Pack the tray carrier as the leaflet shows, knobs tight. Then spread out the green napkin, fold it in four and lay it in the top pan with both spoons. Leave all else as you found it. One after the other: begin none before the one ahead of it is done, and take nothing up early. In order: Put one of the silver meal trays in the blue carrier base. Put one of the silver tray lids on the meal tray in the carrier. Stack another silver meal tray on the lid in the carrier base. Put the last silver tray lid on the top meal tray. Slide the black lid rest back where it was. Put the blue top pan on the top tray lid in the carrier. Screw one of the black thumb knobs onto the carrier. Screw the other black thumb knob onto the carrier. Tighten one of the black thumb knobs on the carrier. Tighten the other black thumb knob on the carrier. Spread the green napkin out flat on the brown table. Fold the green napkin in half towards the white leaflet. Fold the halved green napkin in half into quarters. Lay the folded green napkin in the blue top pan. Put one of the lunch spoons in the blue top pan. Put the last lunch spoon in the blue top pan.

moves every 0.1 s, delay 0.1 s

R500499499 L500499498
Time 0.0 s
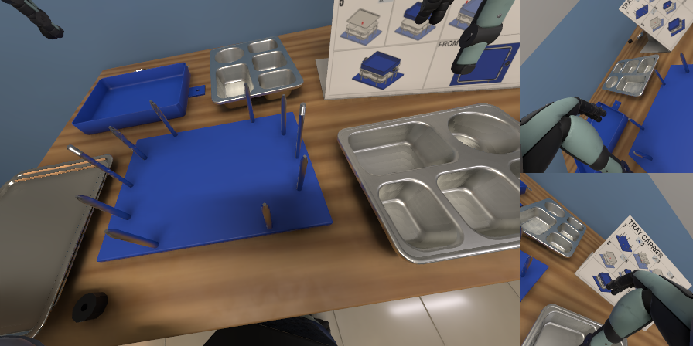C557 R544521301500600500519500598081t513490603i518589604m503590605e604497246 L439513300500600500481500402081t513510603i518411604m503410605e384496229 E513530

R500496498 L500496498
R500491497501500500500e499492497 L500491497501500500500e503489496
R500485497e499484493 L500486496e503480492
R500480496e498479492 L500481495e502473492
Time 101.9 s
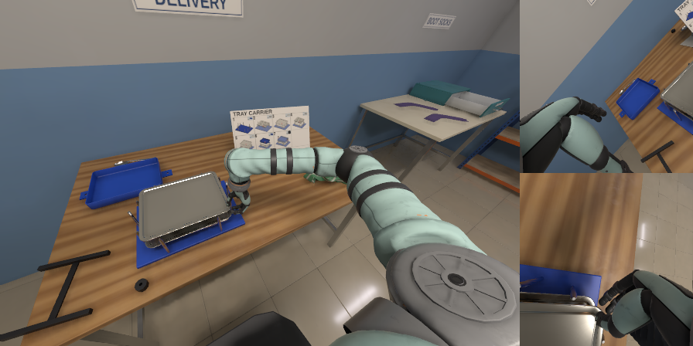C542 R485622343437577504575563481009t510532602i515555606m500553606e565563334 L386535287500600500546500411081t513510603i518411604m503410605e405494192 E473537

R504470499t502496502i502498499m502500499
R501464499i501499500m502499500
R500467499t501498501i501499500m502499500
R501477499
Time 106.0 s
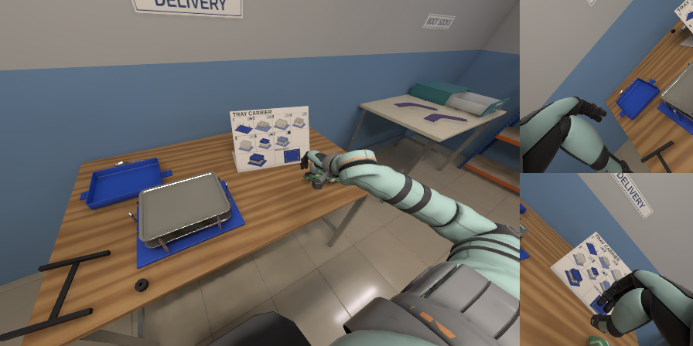C542 R545592359490594532472466590013t513526604i518552606m503552605e621577291 L386535287500600500546500411081t513510603i518411604m503410605e405494193 E473537

hold
hold
B503506500
B509517501
R497498499 B516530502
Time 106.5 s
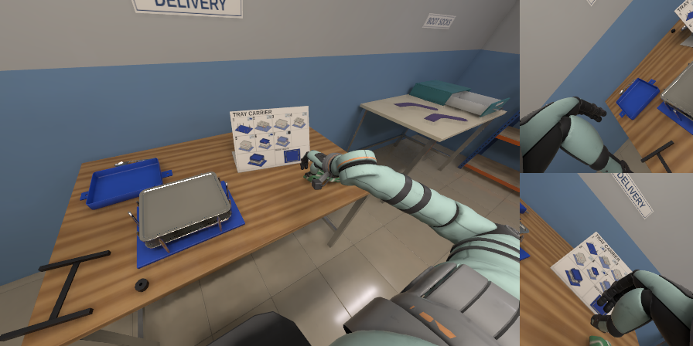C542 R544593359489594532472466590013t513526604i518552606m503552605e617577291 L386535287499600500546500411081t513510603i518411604m503410605e401494193 E473537

B521541502
B524547502
B525549503
B523545503
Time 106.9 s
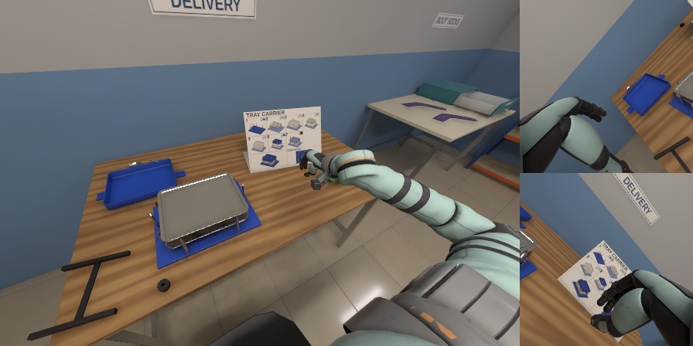C542 R544592359490594532471466590013t513526604i518552606m503552605e618577291 L385536287500600500546500411081t513510603i518411604m503410605e402494192 E473537

B519537502
B513526501
B506512501
hold
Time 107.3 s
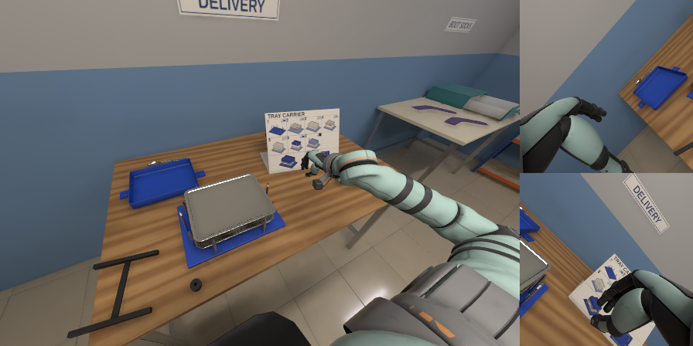C542 R546592359490594532472466590013t513526604i518552606m503552605e623577290 L387536287501600500546500411081t513510603i518411604m503410605e407494192 E473537

hold
hold
hold
hold
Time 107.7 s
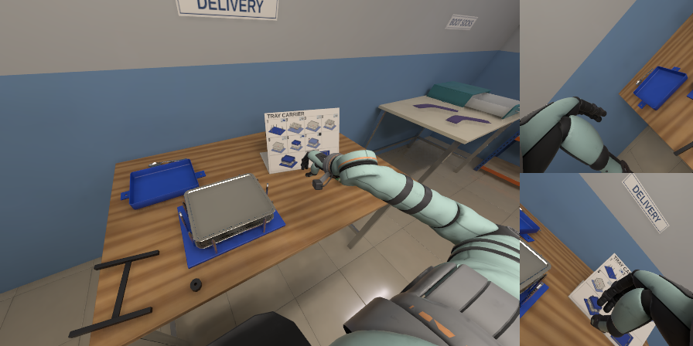C542 R545593359489594532472466590013t513526604i518552606m503552605e619577291 L386535287500600500546500411081t513510603i518411604m503410605e403494193 E473537

hold
hold
hold
hold
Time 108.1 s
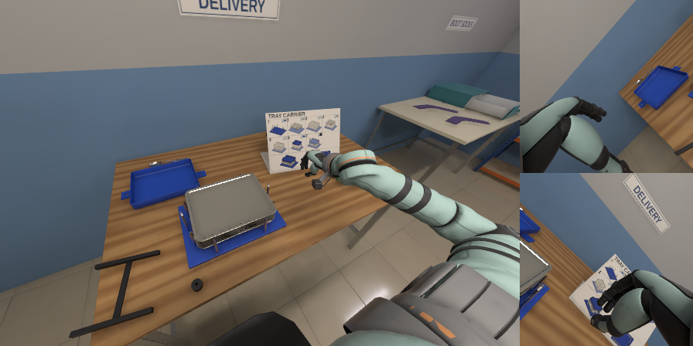C542 R545592359490594532472466590013t513526604i518552606m503552605e621577290 L386536287500600500546500411081t513510603i518411604m503410605e405494192 E473537

hold
E514502
E542507
E575512
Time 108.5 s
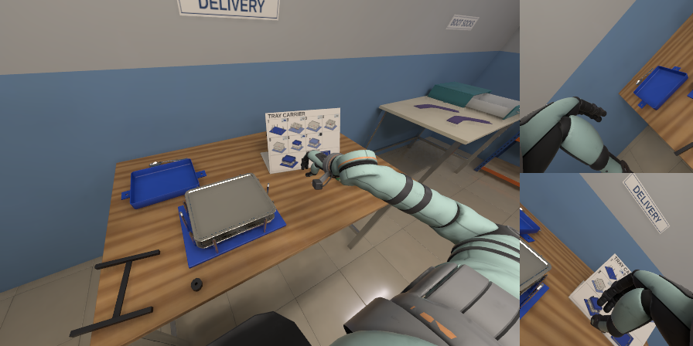C543 R549592358491594533474466591013t513526604i518552606m503552605e622577287 L388535291500600500543500410081t513510603i518411604m503410605e404494196 E475537

E597515
E601515
E584513
E553508
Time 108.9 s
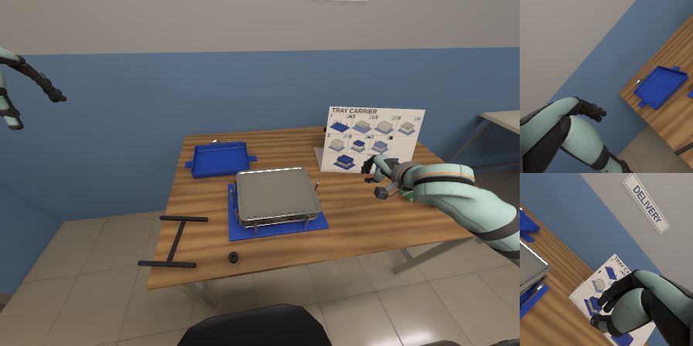C547 R594591331504594534511466593013t513526604i518552606m503552605e635576238 L420534331500600500505500400081t513510603i518411604m503410605e398493237 E497541

hold
hold
hold
hold
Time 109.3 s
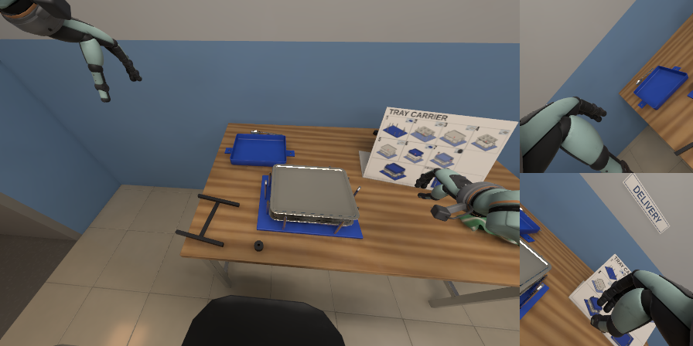C548 R607591319508594533523466591013t513526604i518552606m503552605e635575221 L434534342500600500492500400081t513510603i518411604m503410605e400492251 E505542

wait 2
L499499499
L495500498500499499500
L485503498500497499500
L472509496499495498500
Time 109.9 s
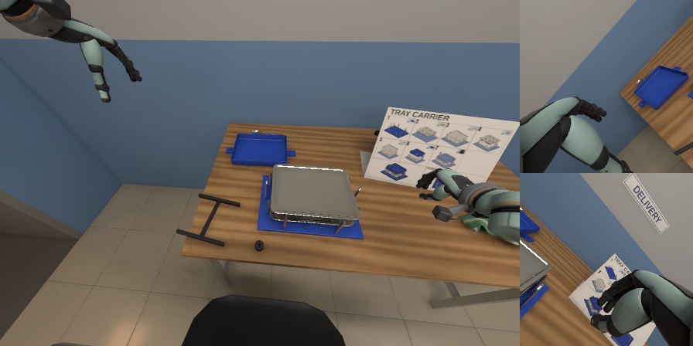C548 R607591319508594533523466591013t513526604i518552606m503552605e635575221 L431535341501600500494500400081t513510603i518411604m503410605e398493251 E505542

L461518494498493496500e473522495
L455528493496491494500e467531495
L454540493495491493500e465539497
L461553492493492493500e464549499
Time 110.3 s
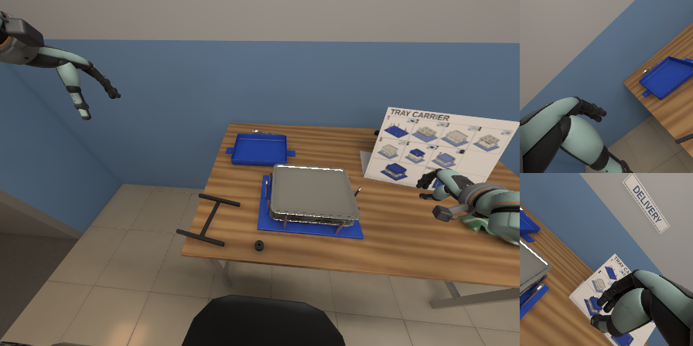C548 R607591319508594533523466591013t513526604i518552606m503552605e635575221 L414547339510599495506495400081t513510603i518411604m503410605e384507248 E505542

L473565492491494493500e467557505
L486573496491497495500e472565511
L500575502494500499500e480571518
L518573507496504502500e491573528
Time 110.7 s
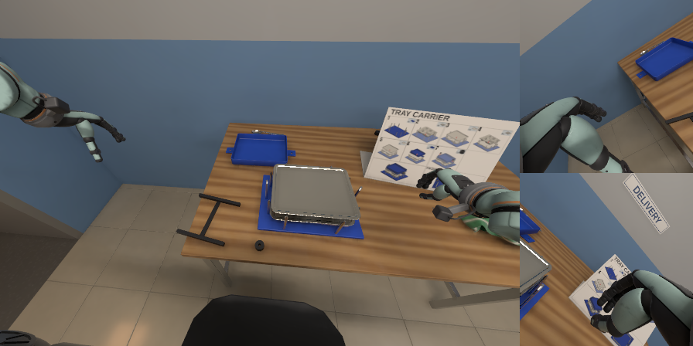C548 R607590319508594533523466591013t513526604i518552606m503552605e636575221 L407578337518597484510482402081t513510603i518411604m503410605e372535253 E505542

L536568511499508504500e502571533
L553559514501510505500e514566539
L565547513504512505500e524559542
L573534511507513505500e530550540
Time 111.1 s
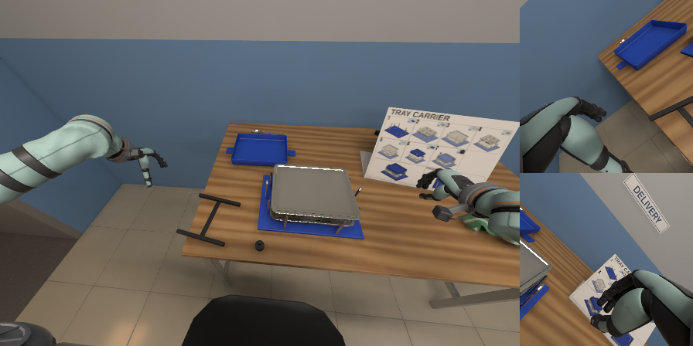C548 R607591319509594533523466591013t513526604i518552606m503552605e636575221 L428606343509598483497483402081t513510603i518411604m503410605e377564269 E505542

L574523508508513504500e535542538
L570511505509512503500
L561504501510510502500
L548500498508508502500
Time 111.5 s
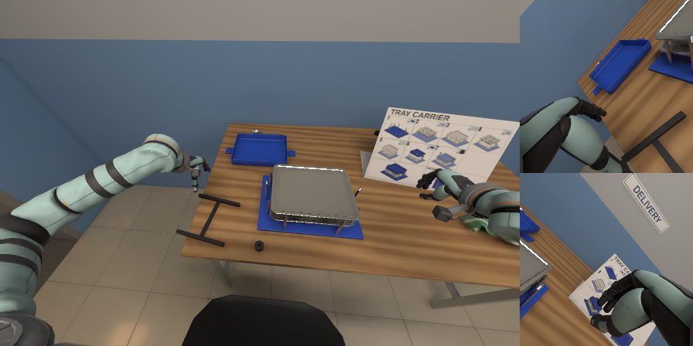C548 R607591319508594533523466591013t513526604i518552606m503552605e635575220 L458613347501600494480495402081t513510603i518411604m503410605e392579284 E505542

L533498498506506501500
L517498499
L505499499501501499500
L499498499
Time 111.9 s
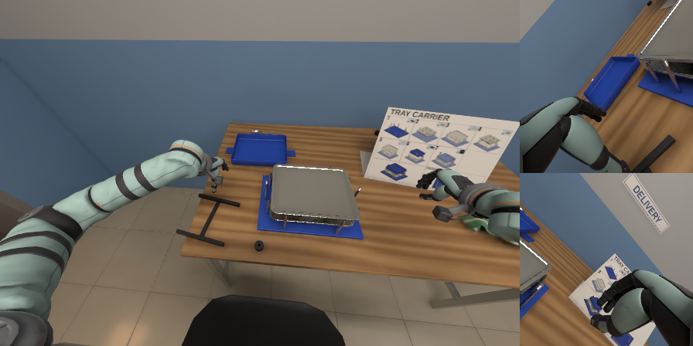C548 R607591319508594533523466591013t513526604i518552606m503552605e635575220 L468613347500600500474500403081t513510603i518411604m503410605e397582288 E505542

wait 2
L499499499
hold
L499498498
L498498498
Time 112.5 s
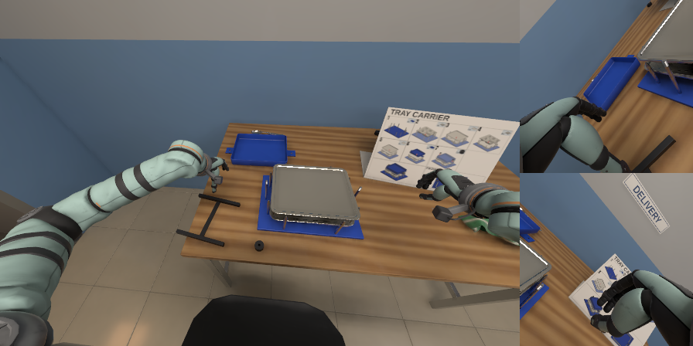C548 R607591319508594533523466591013t513526604i518552606m503552605e635575220 L467613347500600500474500403081t513510603i518411604m503410605e397582288 E505542

hold
hold
L500505499t500499500i500501500m500501500
L500512499t500494501i500506501m500507500
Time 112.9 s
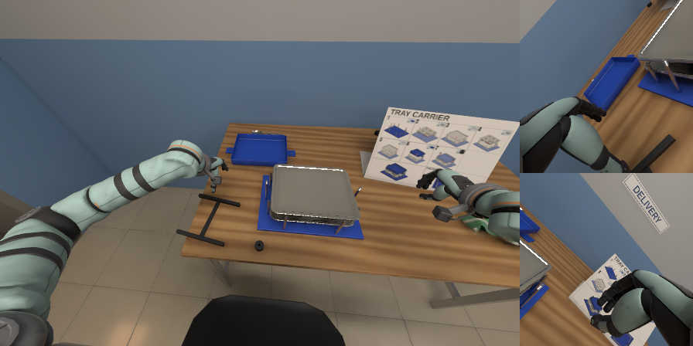C548 R607591319508594533523466591013t513526604i518552606m503552605e635575220 L467613347500600500474500403081t513510603i518411604m503410605e397582288 E505542

L500520499t500489501i500511501m500512500
L499525499t500485501i500514501m500512500
L499528499t500487500i500512500m500512500
L500529499t500489500i500511500m500512500
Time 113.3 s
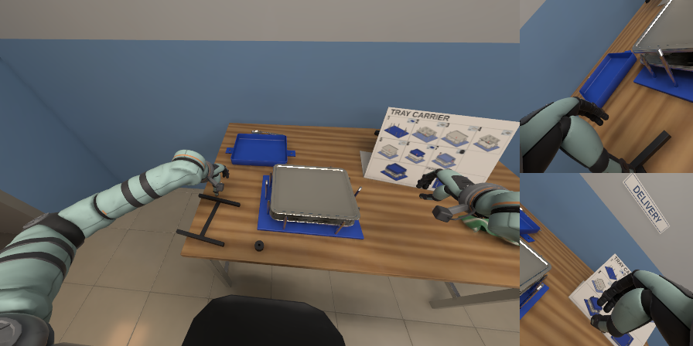C548 R607591319508594533523466591013t513526604i518552606m503552605e635575220 L467623347500600500474500403061t513497605i518424606m504423605e398588285 E505542

L500529499t500488500i500511500m500512500
L500528499t500494500i500505500m500507500
L500525499t500496500i500505500m500505500
L500522499t500497500i500503500m500504500
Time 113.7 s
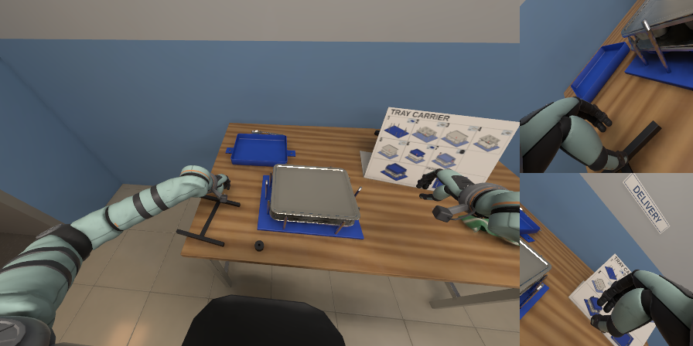C548 R607591319508594533523466591013t513526604i518552606m503552605e635575220 L468636347500600500474500403039t513486605i518435606m504435605e400594281 E505542

L499519499t500498500m500501500
L499517499t500492499i500506499m500503499
L499513499t500499500i500502500m500501500
L499510499i500499500
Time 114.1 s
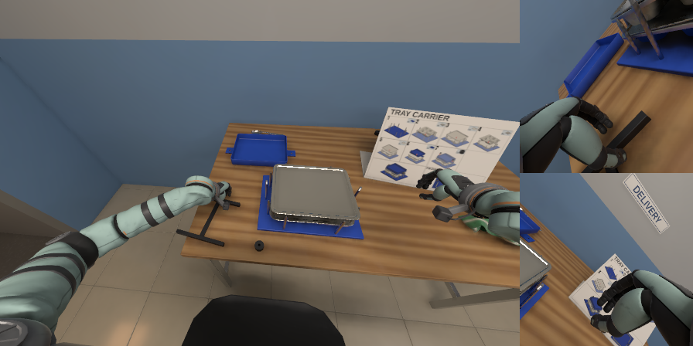C548 R607591319508594533523466591013t513526604i518552606m503552605e635575220 L468644347500600500474500403032t513483605i518439605m504438605e401597280 E505542

L500505499t500502500
hold
hold
L499499499t500497500i500503500m500503500
Lt500495500i500506500m500505500
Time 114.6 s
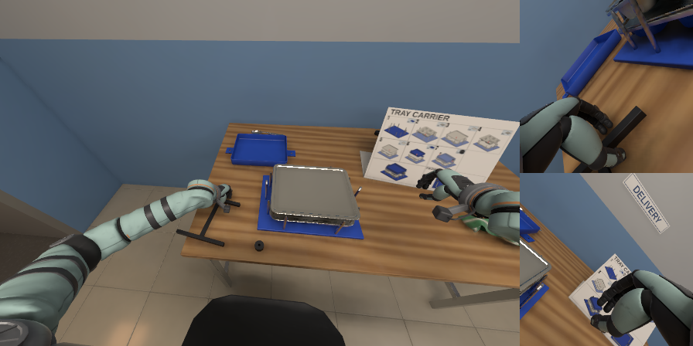C548 R607591319508594533523466591013t513526604i518552606m503552605e635575220 L468648347500600500474500403032t513483604i518438605m504439605e402598279 E505542

Lm500505500
Lt500496500i500506500m500505500
Lt500496500i500506500m500505500
Lt500496500i500506500m500505500
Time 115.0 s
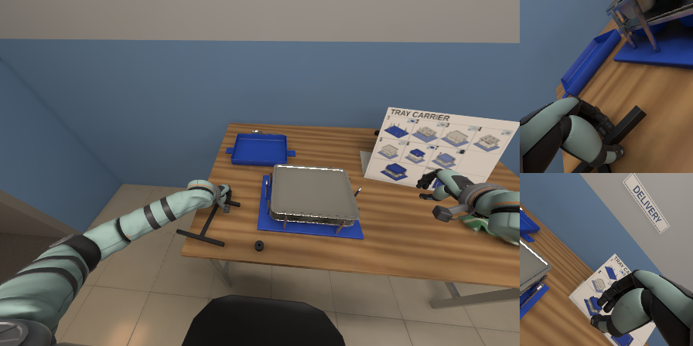C548 R607591319508594533523466591013t513526604i518552606m503552605e635575220 L467648347500600500474500403020t513478604i518445606m504445605e402598279 E505542

Lt500496500i500506500m500505500
Lt500496500i500505500m500505500
Lt500496500m500504500
Lt500499500m500501500
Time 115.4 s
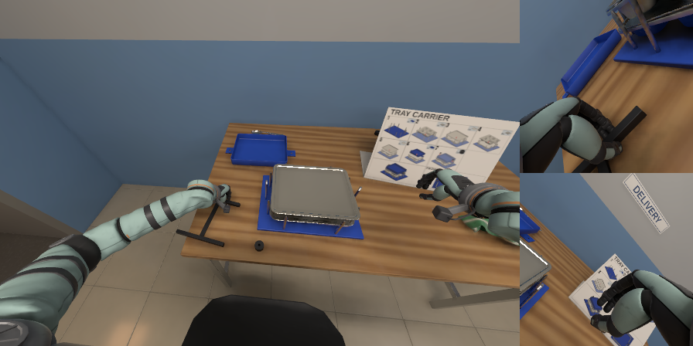C548 R607591319508594533523466591013t513526604i518552606m503552605e635575220 L467648347500600500474500403010t513474605i518451606m504451606e402598279 E505542

Lt500494498i500505498m500502499
Lt501488496i499509496m500503498
Lt501484494i499511495m500505497
hold
Li500511496m500505498
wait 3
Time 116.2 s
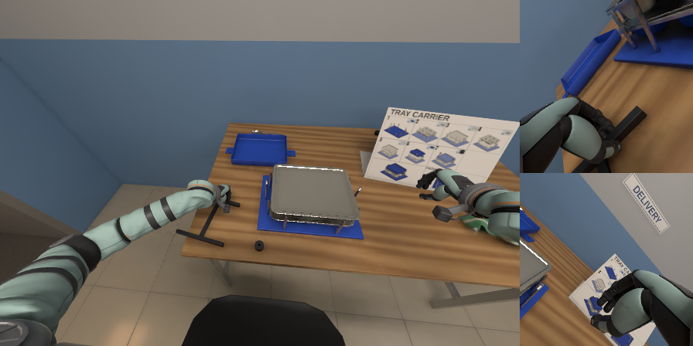C548 R607591319508594533523466591013t513526604i518552606m503552605e635575220 L467648347500600500474500403007t513472604i519453605m503452605e402598279 E505542

hold
L500498500
hold
hold
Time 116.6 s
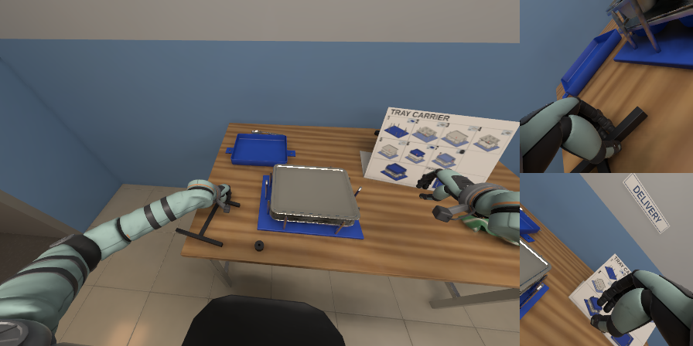C548 R607591319508594533523466591013t513526604i518552606m503552605e635575220 L468648347500600500474500403007t513472604i519453605m503452605e402598279 E505542

hold
L502498502500498500500
L504498506500497500500
L505498509500496500500
L506498511501495500500
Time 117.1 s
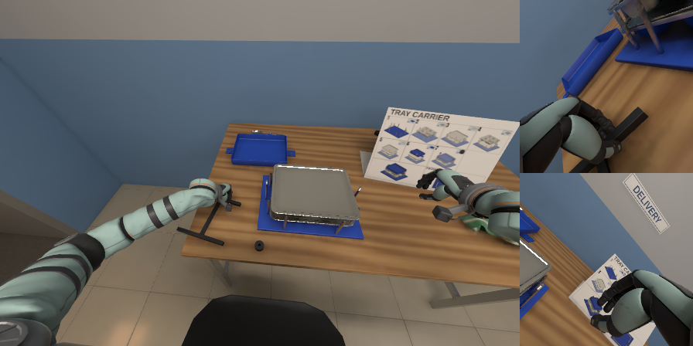C548 R607591319508594533523466591013t513526604i518552606m503552605e635575220 L469648348500600500477500403007t513472604i519453605m503452605e404599280 E505542

L507498512501494500500t502484495
L507498512500494500500
L507498511500494500500
L507498510500495500500
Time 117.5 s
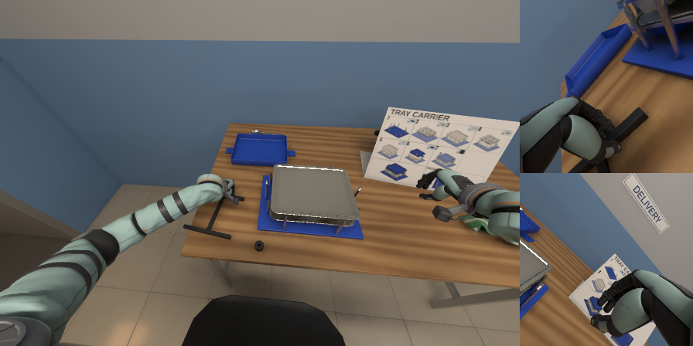C548 R607591319508594533523466591013t513526604i518552606m503552605e635575220 L472647354500600500486500401007t513472604i519453605m503452605e411600284 E505542

L506498509500496500500
L505498507501496500500t502488496i498508497m500504498
L502498504t501496499i499503499m500501499
L500498501500499500500t500501500i500499500m500499500
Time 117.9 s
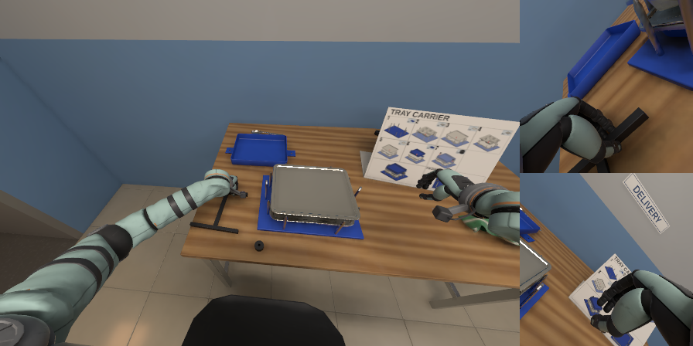C548 R607591319508594533523466591013t513526604i518552606m503552605e635575220 L475647358500600500492500400008t513472604i518453605m503452605e415601287 E505542

Lt500501500i501499500m500499500
Lt500502500i501498500m500498500
Lt500502500i501498500m500497500
Lt500505500i500493500m500494500
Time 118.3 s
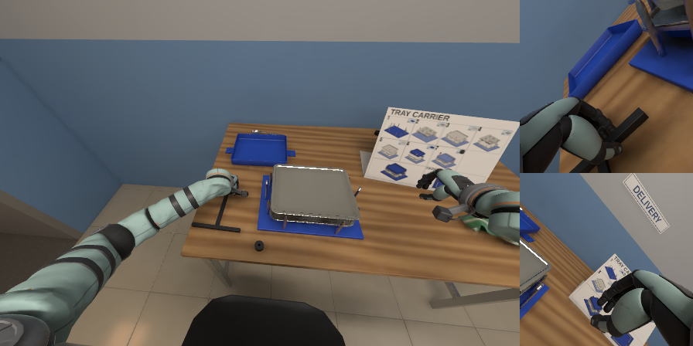C548 R607591319508594533523466591013t513526604i518552606m503552605e635575220 L475647359500600500493500400013t512475605i519451606m503449605e416601287 E505542

Lt500508500i500489500m500490500
Lt500506500i499490500
Li499494500
hold
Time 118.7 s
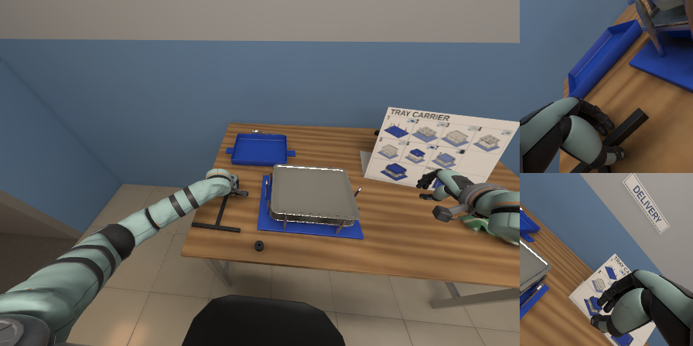C548 R607591319508594533523466591013t513526604i518552606m503552605e635575220 L475647359500600500493500400029t512482605i518440606m503440605e416601287 E505542

hold
L499498499
L499493499
L499486499
L499478499e496492506
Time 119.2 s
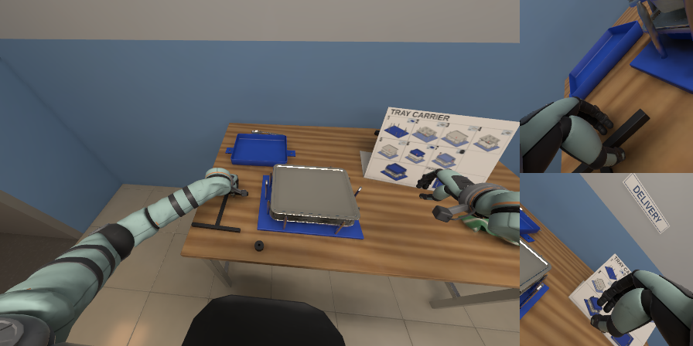C548 R607591319508594533523466591013t513526604i518552606m503552605e635575220 L475646358500600500493500400030t512482605i518439606m503439605e415601287 E505542

L499474499
L500477499
L500483499
L499490500
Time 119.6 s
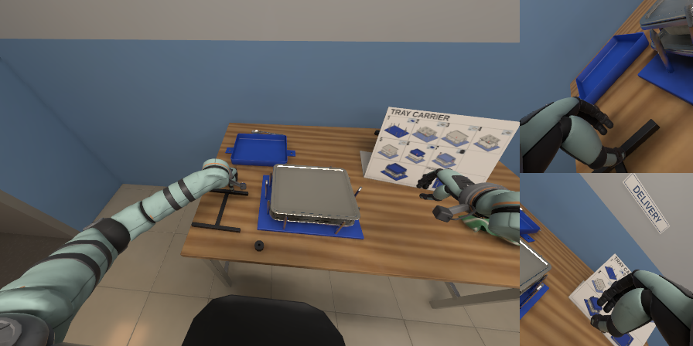C548 R607591319508594533523466591013t513526604i518552606m503552605e635575220 L475636358500600500493500400031t512482605i518439606m503439605e414597289 E505542

hold
L499499499
hold
hold
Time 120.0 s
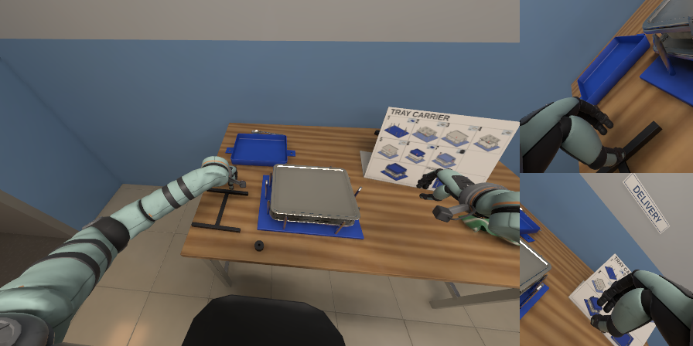C548 R607591318508594533523466591013t513526604i518552606m503552605e635575220 L475635358500600500493500400031t512482605i518439606m503439605e414597289 E505542

hold
L500497504502500500500
L501495510504500500500
L502493519506500500500
L503491528509500499500
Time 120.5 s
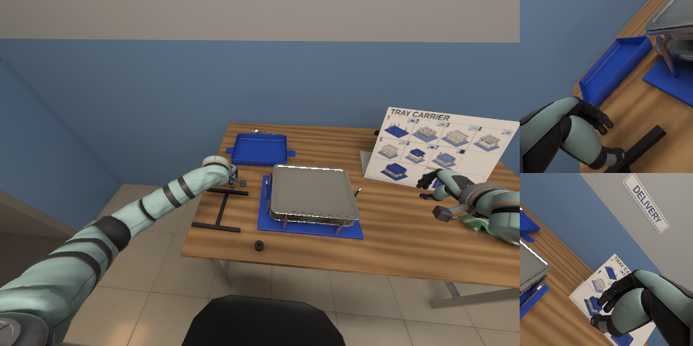C548 R607591319508594533523466591013t513526604i518552606m503552605e635575220 L475634362500600504493504400031t512482605i518439606m503439605e415596291 E505542

L504489536512500499500
L504487541513500499500
L505487542514500498500
L505487541514500498500e516489514
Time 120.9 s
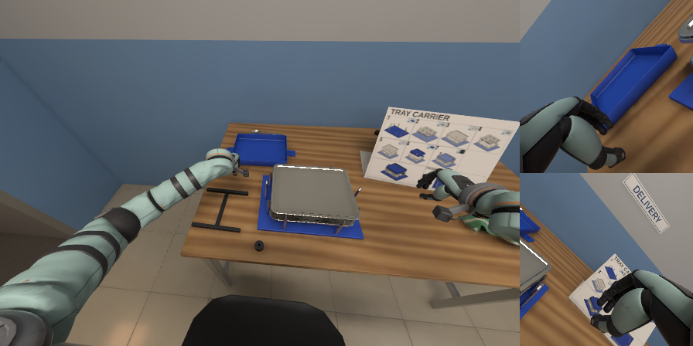C548 R607591318508594533523466591013t513526604i518552606m503552605e635575220 L477629379501598520493521402031t512482605i518439606m503439605e422593296 E505542

L505487541514501499500
L504490539514500499500
L503503527510500499500
L501515515506500499500
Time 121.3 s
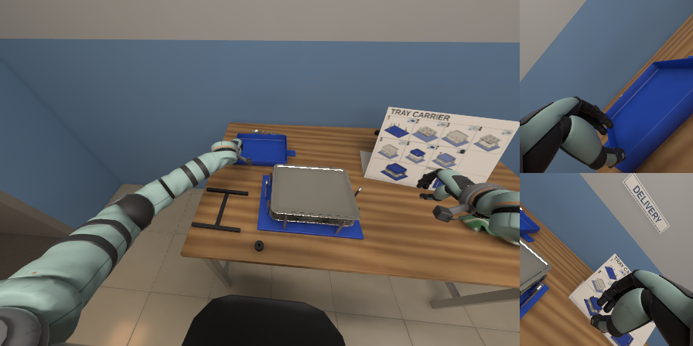C548 R607591318508594533523466591013t513526604i518552606m503552605e635575220 L479626397503592539493539408031t512482605i518439606m503439605e430589301 E505542

L499516506
L499511500
L499505498
hold
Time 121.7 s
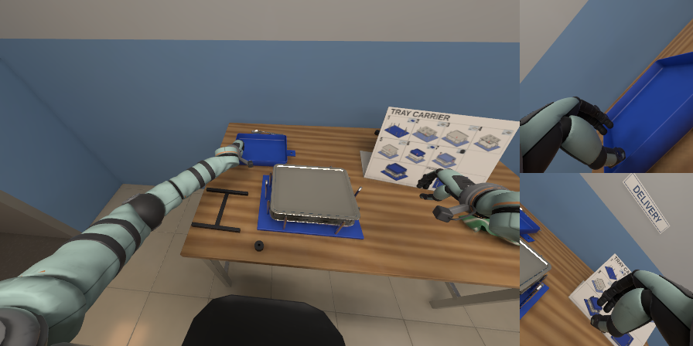C548 R607591318508594533523466591013t513526604i518552606m503552605e635575220 L480632400503591542493542409031t512482605i518439606m503439605e433591301 E505542

L499499499
hold
L499499499
L499503499
L498509499
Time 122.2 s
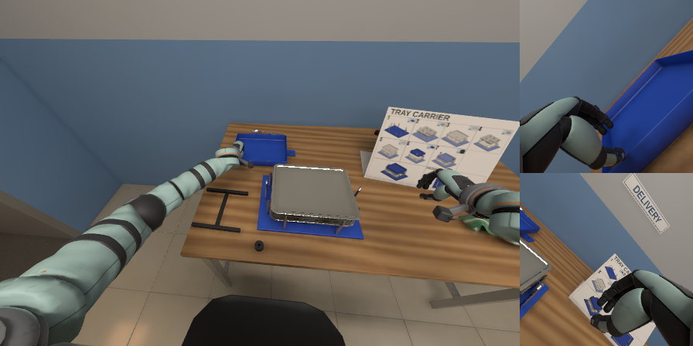C548 R607591318508594533523466591013t513526604i518552606m503552605e635575220 L480633400503591542493542410031t512482605i518439606m503439605e433591301 E505542

L498514498501501500500
L497517498
L498517499500500500500
L499515499
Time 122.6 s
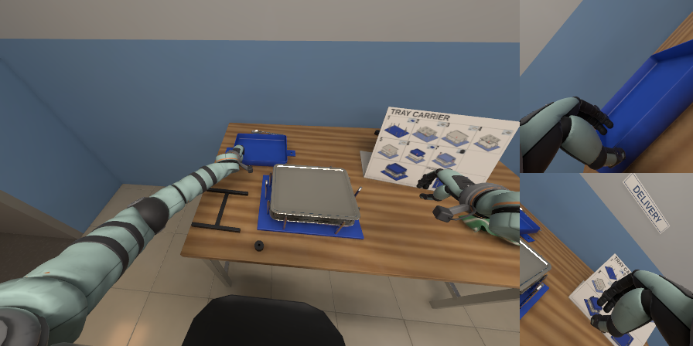C548 R607591318508594533523466591013t513526604i518552606m503552605e635575220 L479640400504590542493543410031t512482605i518439606m503439605e436593300 E505542

L499512499
L499509498t501496500i500504500m500503500
L494504497t501494500i500506500m500505500
L489500496i500506500
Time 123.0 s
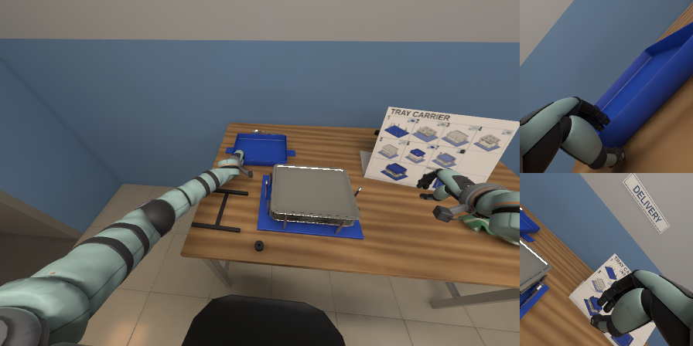C548 R607591318508594533523466591013t513526604i518552606m503552605e635575220 L479645400503591542493542410027t513481605i518441606m503441605e438595299 E505542

L485499495t500495500i500506500m500505500
L483499494t500496500i500506500m500505500e484499498
L481498495t500496500i500506500m500505500
L481498494t500496500i500503500m500505500
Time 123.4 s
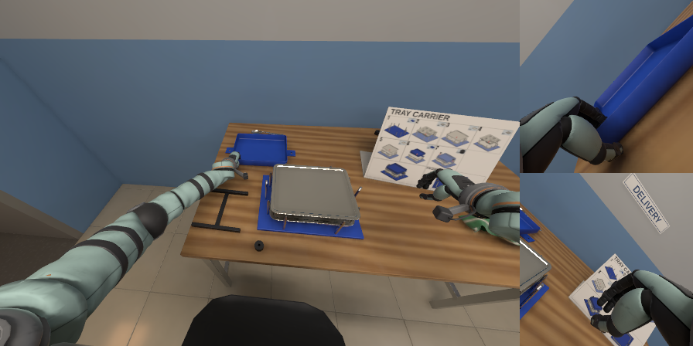C548 R607591318508594533523466591013t513526604i518552606m503552605e635575220 L472646398503590542493543410015t513475605i518448606m503447605e431595297 E505542

L482499493t500496500i500501499m500505500
L482498494t500495500m500505500
L483498495t500495500m500505500
L487498496t499503500i500498500m500496500
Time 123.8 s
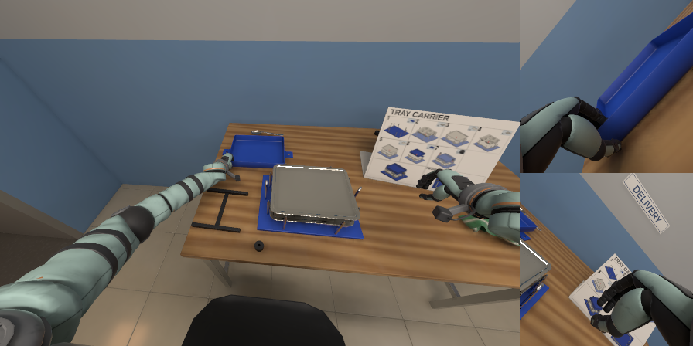C548 R607591318508594533523466591013t513526604i518552606m503552605e635575220 L465646396503591542493542410006t513470605i518450605m503452606e423596295 E505542

L493499497500500500500t499510500i500492500m500489499
L497499499t500513500i500491500m501487499
Lt500509500m501486499
Lm501489499
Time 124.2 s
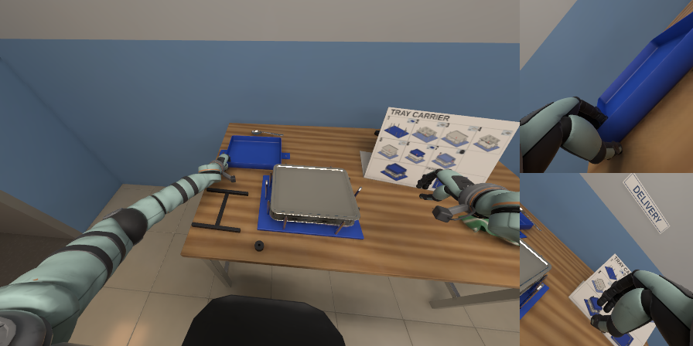C548 R607591319508594533523466591013t513526604i518552606m503552605e635575220 L462646395503591542493542410024t513478605i518442605m504442605e422596294 E505542

Lm500497500
Lm499503501
Lt500502500m499505501
hold
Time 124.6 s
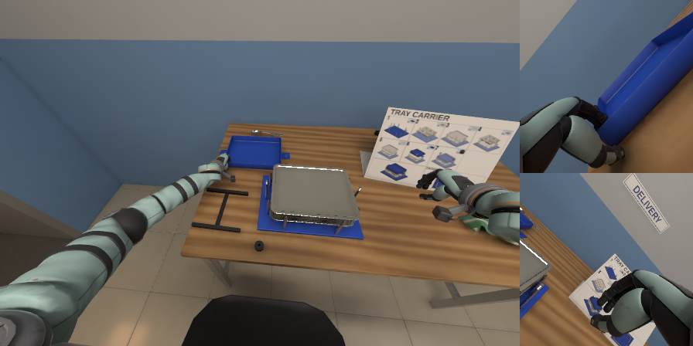C548 R607591319508594533523466591013t513526604i518552606m503552605e635575220 L462646395503591542493542410029t513480605i518441605m504437605e422596294 E505542

Lm500502500
Lt500502500
L498499498
L494499498
L489499498
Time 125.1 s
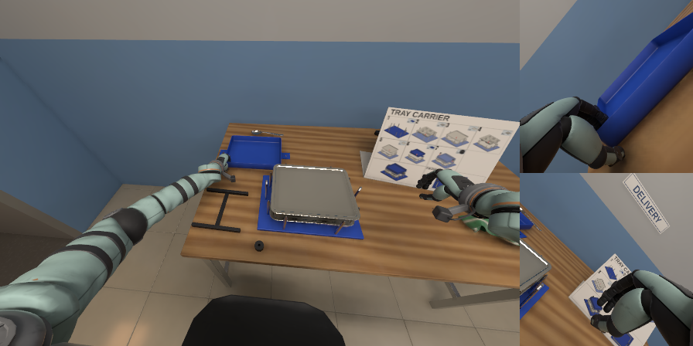C548 R607591319508594533523466591013t513526604i518552606m503552605e635575220 L462646395503591542493542410028t513481604i518441605m503440605e422596294 E505542

L485499497
L483499496
L483499497m500501500
L486499497
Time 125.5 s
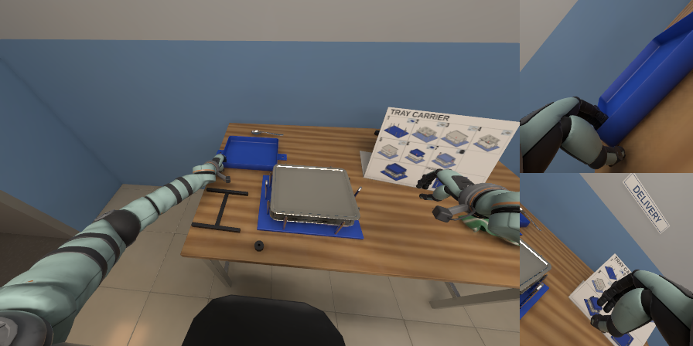C548 R607591319508594533523466591013t513526604i518552606m503552605e635575220 L456646394503591542493542410028t513481604i518441605m504440605e417595292 E505542

L492499498
hold
hold
L504499499
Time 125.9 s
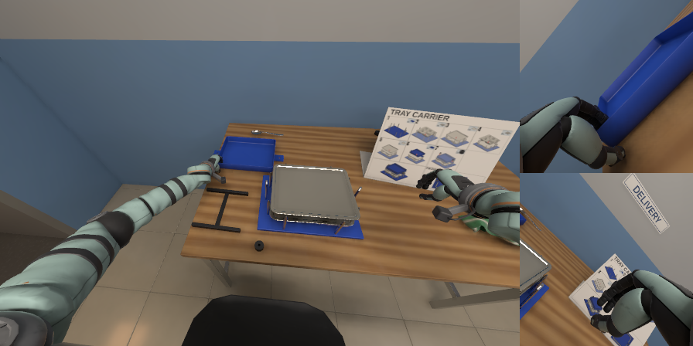C548 R607591319508594533523466591013t513526604i518552606m503552605e635575220 L453646394503591542493542410028t513481604i518441605m504440605e415595292 E505542

L510499498
L518499498500501500500t499502501
L524499497e513502505
L527499497500501500500t500502501
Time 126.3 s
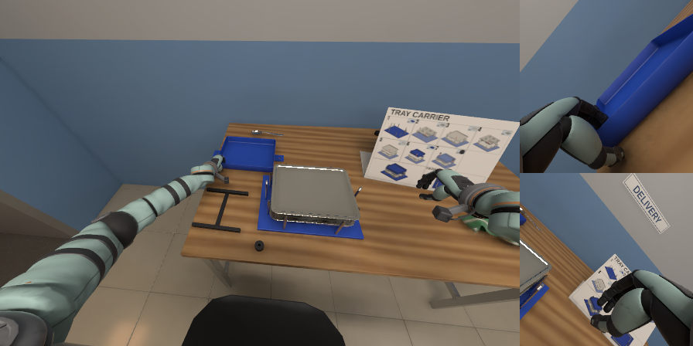C548 R607591319508594533523466591013t513526604i518552606m503552605e635575220 L459646393503591542492542410028t511481604i518441605m504441605e419596293 E505542

L527499497t501502500
L527499497501501500500t502502500
L527499497
L526499497500501499500t503503500
